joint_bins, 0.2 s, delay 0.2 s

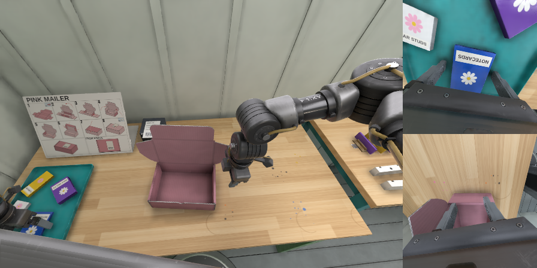R joints 93 10 -108 118 -69 -11 90, 417 -51 163, 8 10 -99, -96 -27 -10, 60. L joints 74 96 -128 98 -37 -5 -84, 187 652 18, -1 0 -100, 12 -99 0, 105. Torso joints 821. Base. Head 8 49. Camera 128 12 713, 64 9 -76, 14 -99 0

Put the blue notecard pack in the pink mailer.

128 128 128 128 128 128 129 140 128 128 128 127 129 128 128 150 128 128 128 128 128 128
